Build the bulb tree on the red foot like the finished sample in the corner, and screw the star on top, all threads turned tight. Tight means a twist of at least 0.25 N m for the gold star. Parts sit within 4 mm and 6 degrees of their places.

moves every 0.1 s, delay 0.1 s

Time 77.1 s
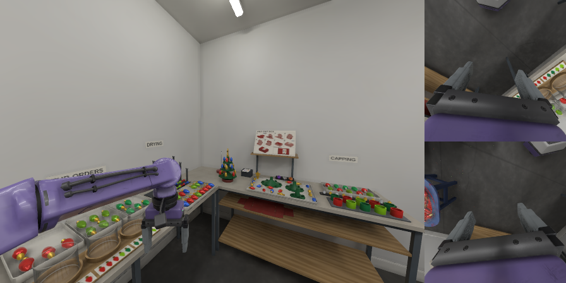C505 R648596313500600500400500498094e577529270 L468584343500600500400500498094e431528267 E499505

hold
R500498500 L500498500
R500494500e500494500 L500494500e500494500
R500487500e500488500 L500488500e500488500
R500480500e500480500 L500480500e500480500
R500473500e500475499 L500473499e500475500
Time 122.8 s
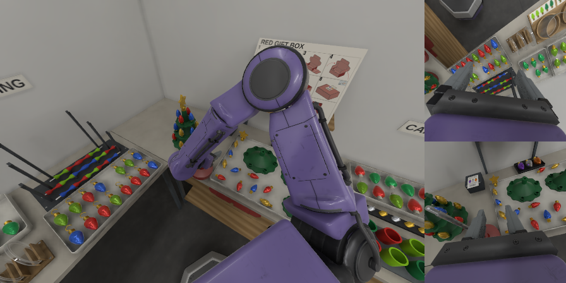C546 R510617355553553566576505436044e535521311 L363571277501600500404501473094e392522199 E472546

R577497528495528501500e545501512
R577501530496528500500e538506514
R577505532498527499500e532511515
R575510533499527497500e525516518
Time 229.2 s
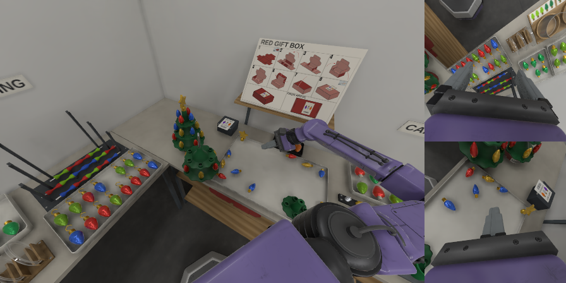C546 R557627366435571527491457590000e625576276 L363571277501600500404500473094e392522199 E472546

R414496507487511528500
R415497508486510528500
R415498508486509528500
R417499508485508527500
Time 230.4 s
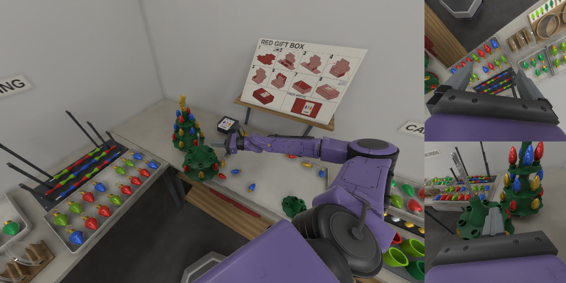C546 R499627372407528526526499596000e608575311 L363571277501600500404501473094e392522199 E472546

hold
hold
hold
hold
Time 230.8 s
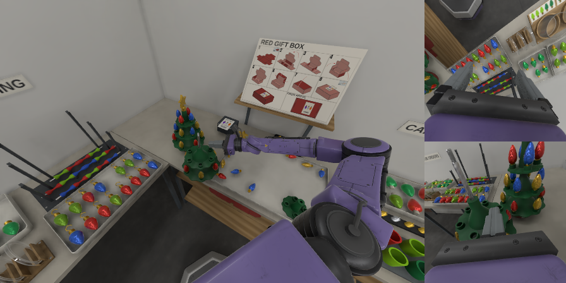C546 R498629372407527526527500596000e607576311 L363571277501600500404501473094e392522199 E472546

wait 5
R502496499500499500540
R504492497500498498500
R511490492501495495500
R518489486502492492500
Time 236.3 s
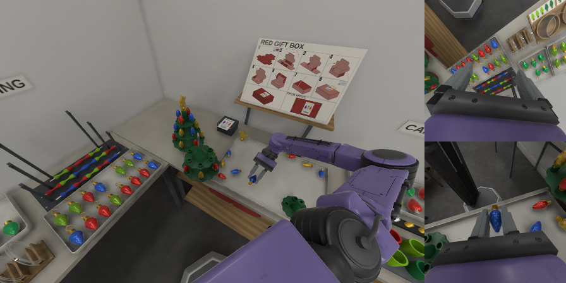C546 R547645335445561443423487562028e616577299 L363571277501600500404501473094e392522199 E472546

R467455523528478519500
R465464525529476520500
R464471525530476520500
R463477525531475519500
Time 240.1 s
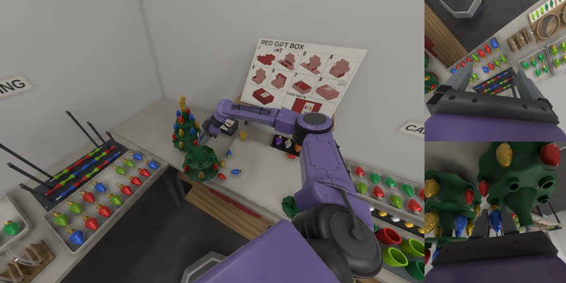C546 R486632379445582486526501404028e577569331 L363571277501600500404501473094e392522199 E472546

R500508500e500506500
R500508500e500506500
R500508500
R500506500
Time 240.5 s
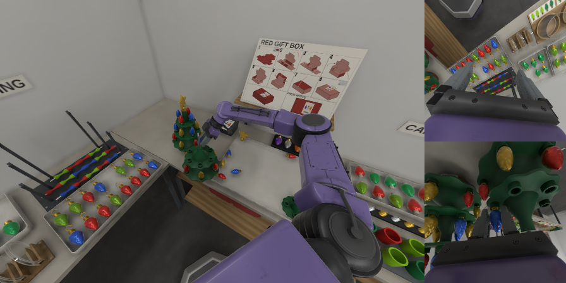C546 R486635379445582486526501404028e577571332 L363571277501600500404501473094e392522199 E472546

hold
hold
hold
hold
R500501500500500500512
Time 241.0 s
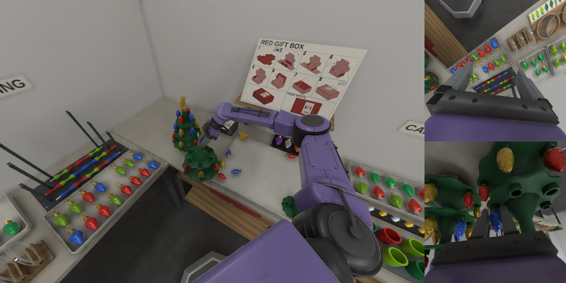C546 R486636379445582486526501404028e577571332 L363571277501600500404501473094e392522199 E472546

hold
hold
hold
R501496500
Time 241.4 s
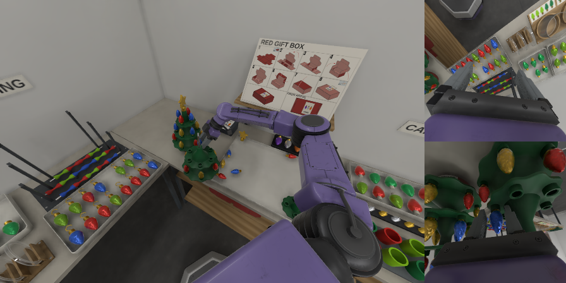C546 R486636379445582486526501404040e577571332 L363571277501600500404501473094e392522199 E472546

R503488500
R510477499501500497500
R525464494501501493500
R543460486502503487500
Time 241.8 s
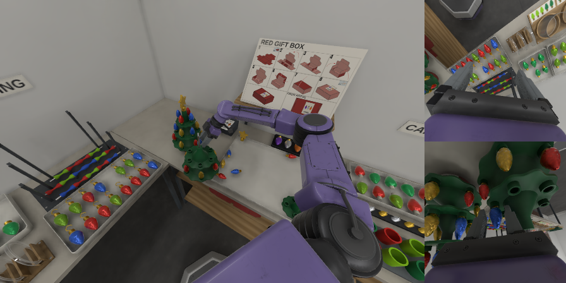C546 R488631378447584486526501403040e579568330 L363571277501600500404501473094e392522199 E472546

R561467477503504480500
R574481470504505475500e547486473
R580498466504506472500
R581515465504507471500
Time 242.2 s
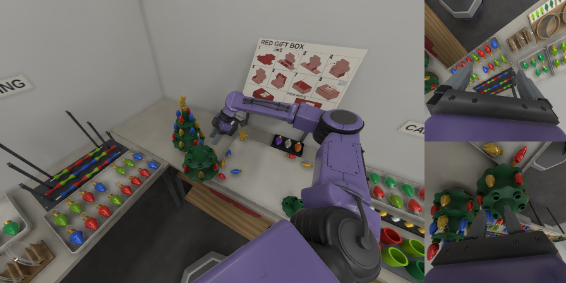C546 R508623371466594492521499402040e592563324 L363571277501600500404501473094e392522199 E472546

R577532466505507472500
R568548469505506475500
R555564474504505480500
R540574481503503485500
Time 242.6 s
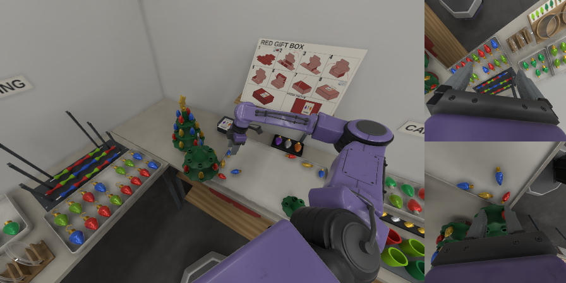C546 R530635361491600499514500401040e603566316 L363571277501600500404501473094e392522199 E472546

R526576487502502490500
R514569493501501494500
R507555496
R503539498e492509508
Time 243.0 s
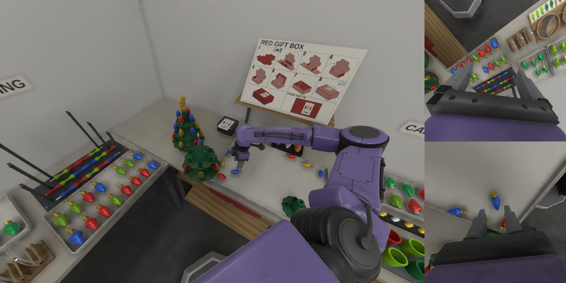C546 R536655358500600500512500401040e603569316 L363571277501600500404500473094e392522199 E472546

R501524499
R501513499
R500506500
hold
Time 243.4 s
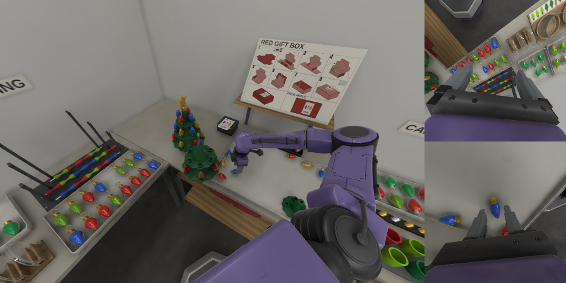C546 R536662358500600500512500401040e601571318 L363571277501600500404501473094e392522199 E472546

hold
hold
R499505501500498500500
R499510501500496500500
R499517501
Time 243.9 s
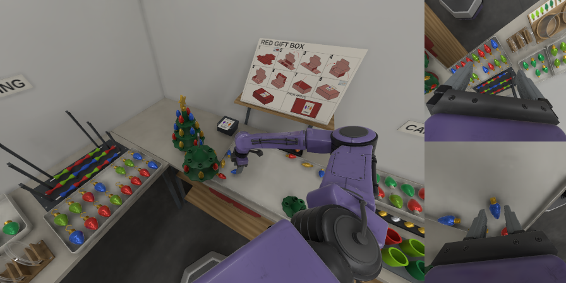C546 R536664358500600500514500401040e600571319 L363571277501600500404501473094e392522199 E472546

R500520501
R500520500
R500517500
R500512499
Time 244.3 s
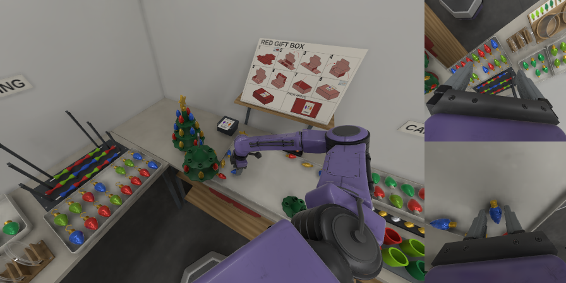C546 R536669358500600500516500401040e598572320 L363571277501600500404500473094e392522199 E472546

R500508499500500500495
R500504500
R500502500500500501495
hold
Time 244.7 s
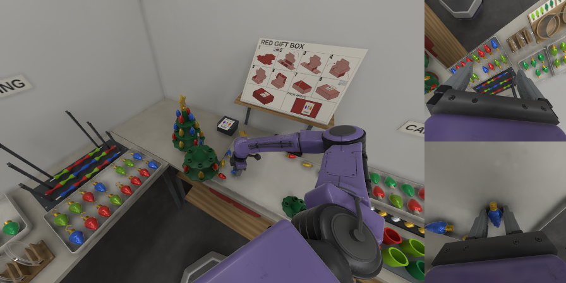C546 R536672358500600500516500401030e597573321 L363571277501600500404501473094e392522199 E472546

R500501500500500500495
R500500500
R500499500
R500491500
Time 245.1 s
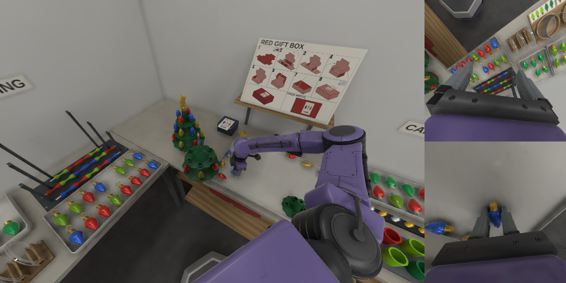C546 R536672358500600500516500401028e597573321 L363571277501600500404501473094e392522199 E472546

R500480500500500501495
R499459500500500502500
R496441499499500504500
R490427499497499510500
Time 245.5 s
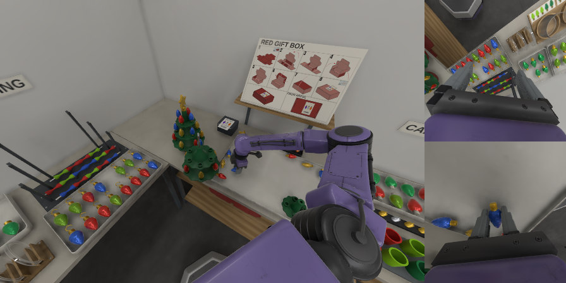C546 R536662358498600500516500401028e601571318 L363571277501600500404501473094e392522199 E472546

R484422498495499518500
R476428498493498527500
R470437497492498534500
R465450497491498539500
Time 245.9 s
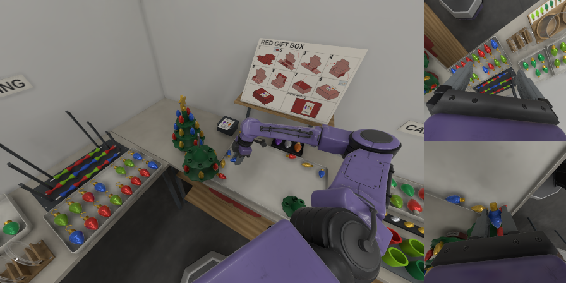C546 R530640358476597494517498401028e608570311 L363571277501600500404501473094e392522199 E472546

R463460497491498542500
R462469498491498543500
R462475498491499544500
R462480499491499544500
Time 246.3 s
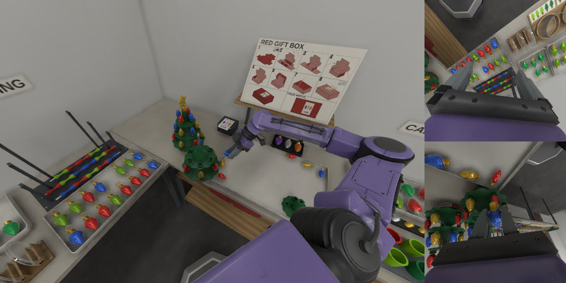C546 R520630356442581485520497402028e611571307 L363571277501600500404501473094e392522199 E472546

R463484499492500544500
R463489500492500543500
R465493500492501543500
R467497501492502540500e479512523 Le500500499
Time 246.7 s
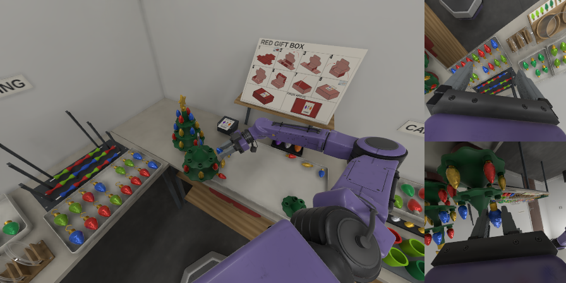C546 R507625355411540477524498403028e608573310 L363571277500600500404500473094e392522199 E472546

R471501501493502536500
R477505501495502528500
R484509501496502521500
R490509501498501513500
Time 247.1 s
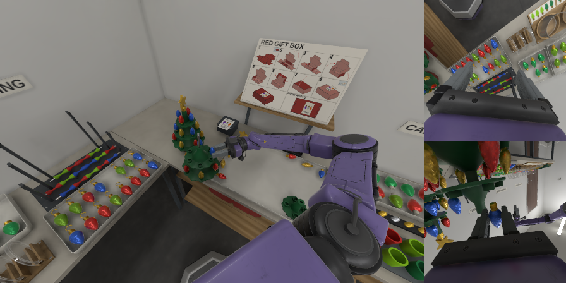C546 R499626355403508477523500403028e602577317 L363571277501600500404500473094e392522199 E472546

R495508500
hold
hold
hold
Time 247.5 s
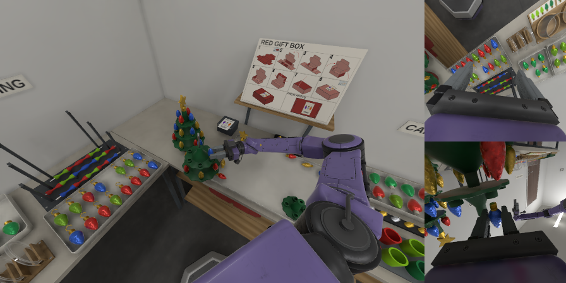C546 R498628356403501477523500403028e599579318 L363571277501600500404501473094e392522199 E472546

hold
R500501500
R500503499
R499505499500500501500
R499506499
R499507499
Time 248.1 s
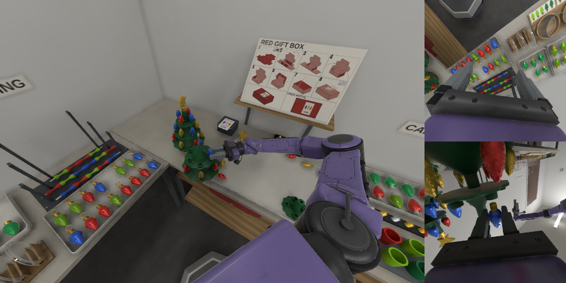C546 R498629355403501477523500403028e599580319 L363571277501600500404501473094e392522199 E472546

R500507500
R500508499
R500508500
R500508500
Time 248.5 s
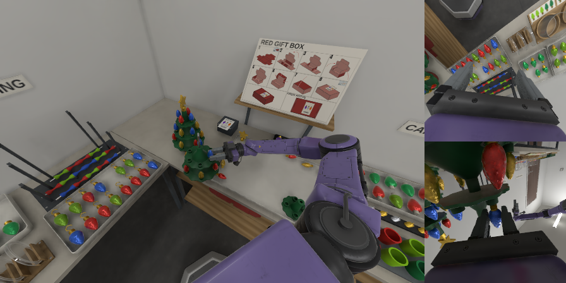C546 R497631355403501477523500403028e598581320 L363571277501600500404501473094e392522199 E472546

R500509500
R501511500
R500500500500500499500
hold
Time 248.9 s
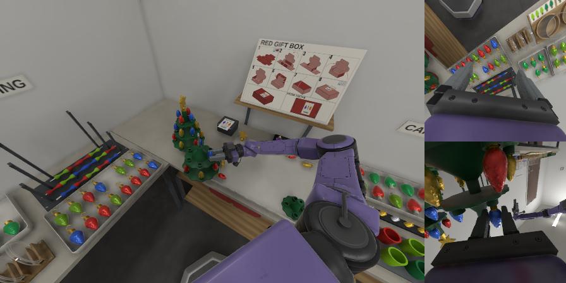C546 R497631356403499477523501403028e597581321 L363571277500600500404501473094e392522200 E472546

hold
hold
hold
R500500500
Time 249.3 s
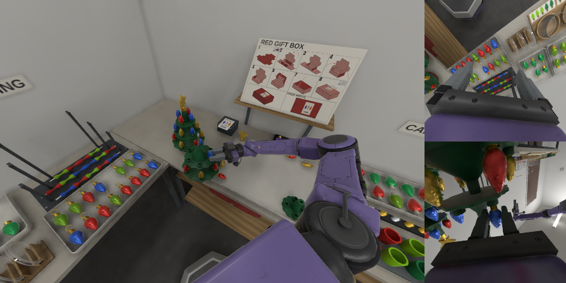C546 R497631355403500477523501403028e598581320 L363571277501600500404501473094e392522199 E472546

hold
R501497500
R501493500
R501490500500500499500
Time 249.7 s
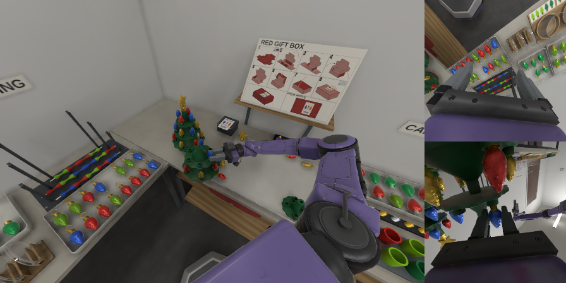C546 R497631355403500477523501403028e598581320 L363571277501600500404501473094e392522199 E472546

R501491500
hold
hold
hold
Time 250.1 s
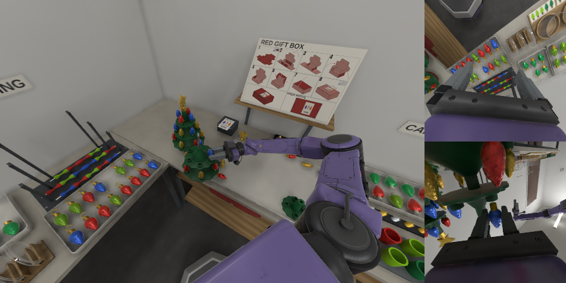C546 R498629355403501477523501403028e599580319 L363571277501600500404501473094e392522199 E472546

hold
hold
hold
hold
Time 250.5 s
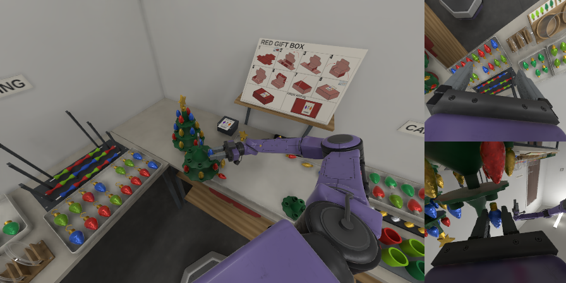C546 R498628355403501477523500403028e599580319 L363571277501600500404501473094e392522199 E472546

R499501500
R499502500
R498504499
R499505499
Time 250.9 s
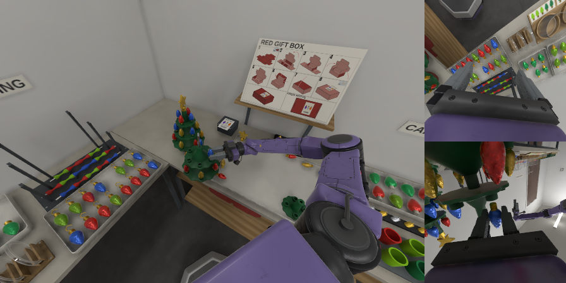C546 R497629355403501477523500403028e599580319 L363571277501600500404501473094e392522199 E472546

R499507499
R500508500
R500508500
R500508500
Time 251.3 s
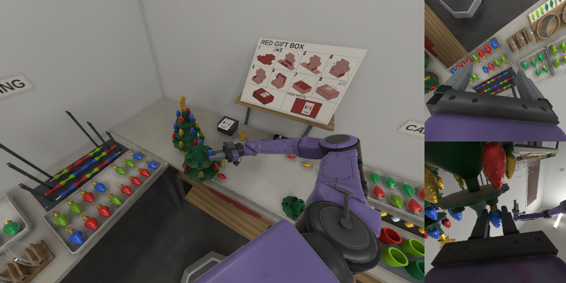C546 R497630355403501477523500403028e598580319 L363571277501600500404501473094e392522199 E472546

R500508500500501499500
R501510500
R500500500500500500500
R501500500500500499500
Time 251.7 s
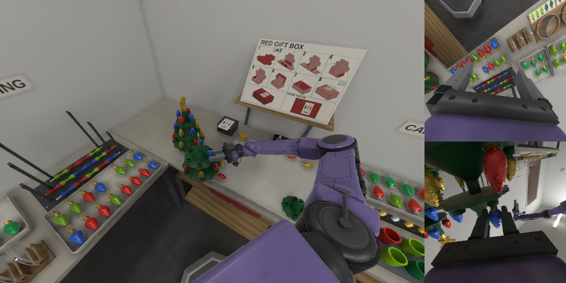C546 R497631356402500478522501402028e598581320 L363571277501600500404501473094e392522200 E472546

hold
hold
hold
R500500500
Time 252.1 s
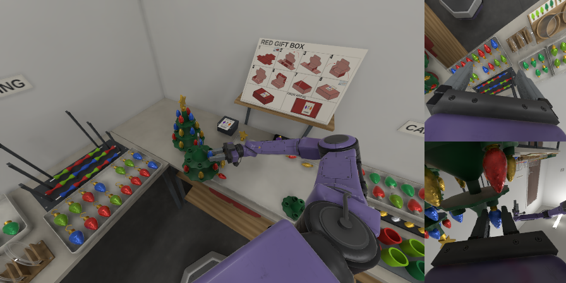C546 R497631355402501478522501402028e598581319 L363571277501600500404501473094e392522199 E472546

hold
R500498500499500499500
R501493500499500498500
R501489500499499498500
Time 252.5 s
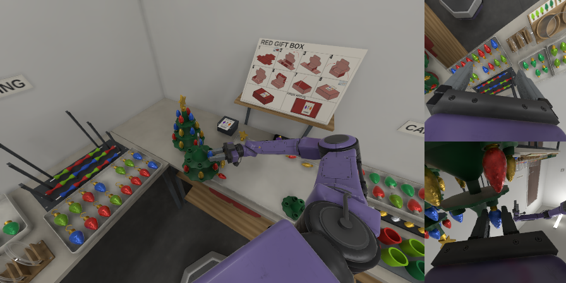C546 R497631355402501478522500402028e598580319 L363571277501600500404500473094e392522199 E472546

R501490500
hold
R500497500
hold
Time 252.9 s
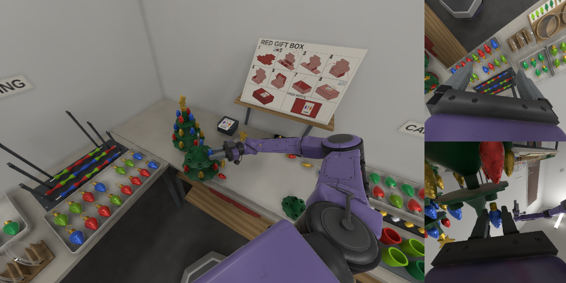C546 R497628355403502477523500403028e599579319 L363571277501600500404501473094e392522199 E472546

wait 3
R499501500499501500500
R499503500
R499505500
R499507500
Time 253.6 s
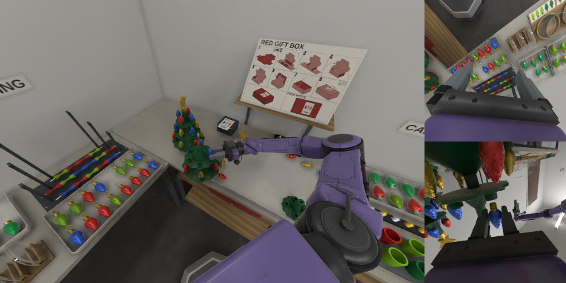C546 R497629355403502478522499403028e599579319 L363571277501600500404501473094e392522199 E472546

R500508500
R500508500
R500508500
R500508500
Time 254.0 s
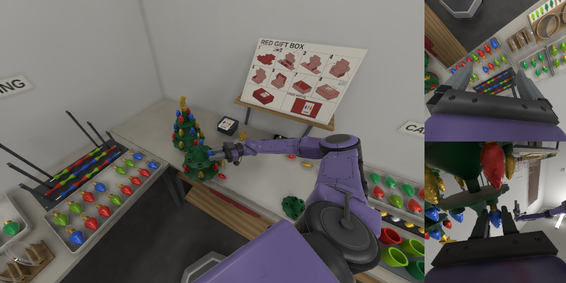C546 R497631355402502478522499402028e598580319 L363571277501600500404501473094e392522199 E472546

R500508499
R501510499
R500500501500500499500
R501500501
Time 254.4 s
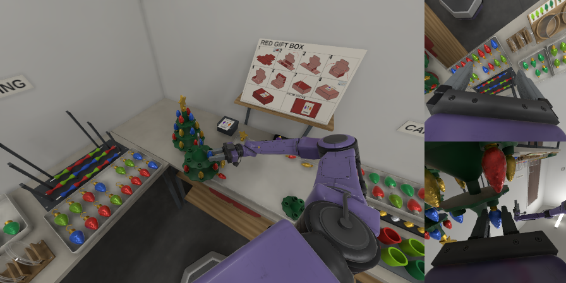C546 R497632356402500478522500402028e597581321 L363571277501600500404501473094e392522200 E472546

hold
hold
hold
hold
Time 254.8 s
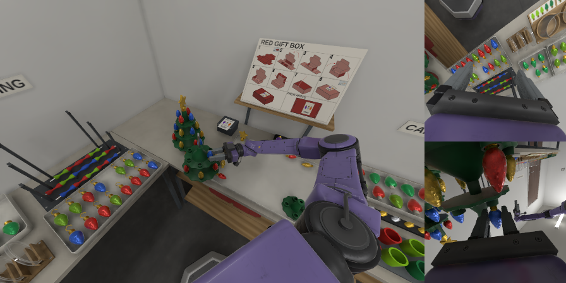C546 R497631355402502478522499402028e598580320 L363571277501600500404501473094e392522199 E472546

hold
R500495499499499499500
R500490498
R500489498
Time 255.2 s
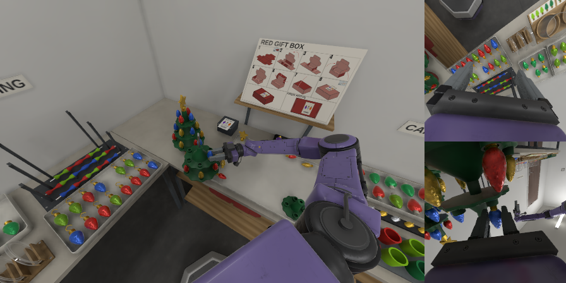C546 R497631355403502478522499403028e598580319 L363571277501600500404501473094e392522199 E472546

R500492499500500499500
hold
hold
R500499500
